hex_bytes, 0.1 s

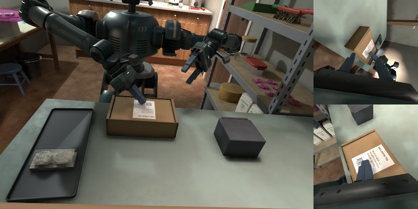R -11 371 580, 68 72 -15, -21 -1 -98, 0. L 150 297 668, -56 58 -60, -46 -81 -36, 60. Base. Camera 463, 6 55 83, 99 -11 0

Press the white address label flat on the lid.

7B57CD830800800800F5680080080080080080074D800800800
